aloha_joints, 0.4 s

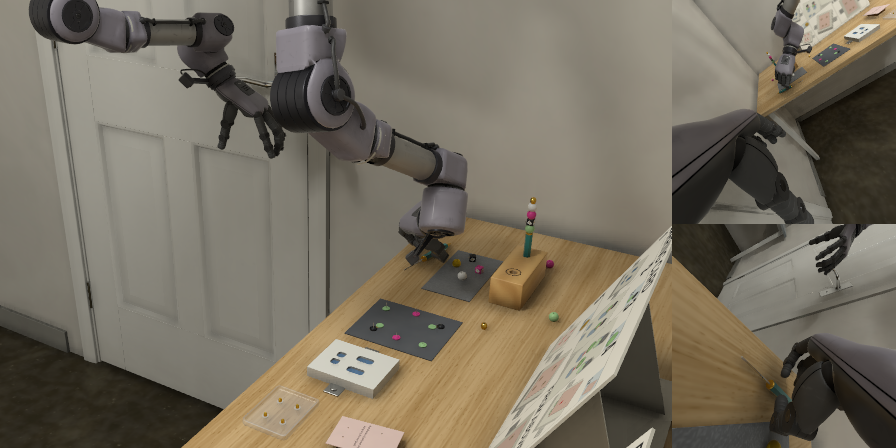R joints -19 17 81 86 -48 -140, 296 -243 15, 57 9 -82, 8 98 16, 13, tips 16 27 109, 23 66 110, 5 43 75, -11 40 66, -27 37 60. L joints -43 -6 126 31 -68 -73, 161 156 136, 0 0 -100, -50 86 0, 96, tips 15 12 123, 26 -105 124, 5 -106 125, -16 -106 122, -40 -102 103. Torso joints 687. Base. Camera -699 -1166 699, 58 70 -42, 77 -64 1
[-0.756, -0.103, 2.192, 0.546, -1.183, -1.269, 1.00, 0.015, 0.012, 0.123, 0.026, -0.105, 0.124, 0.005, -0.106, 0.125, -0.016, -0.106, 0.122, -0.040, -0.102, 0.103, -0.339, 0.290, 1.416, 1.498, -0.831, -2.446, 0.13, 0.016, 0.027, 0.109, 0.023, 0.066, 0.110, 0.005, 0.043, 0.075, -0.011, 0.040, 0.066, -0.027, 0.037, 0.060, 0.687, 0.000, 0.000, 0.000]

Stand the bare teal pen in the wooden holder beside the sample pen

[-0.756, -0.100, 2.192, 0.548, -1.183, -1.267, 1.00, 0.015, 0.012, 0.123, 0.026, -0.105, 0.124, 0.005, -0.106, 0.125, -0.016, -0.106, 0.122, -0.040, -0.102, 0.103, -0.300, 0.276, 1.329, 1.525, -0.837, -2.512, 0.13, 0.016, 0.027, 0.109, 0.023, 0.066, 0.110, 0.005, 0.044, 0.075, -0.011, 0.041, 0.066, -0.027, 0.037, 0.059, 0.687, 0.000, 0.000, 0.000]
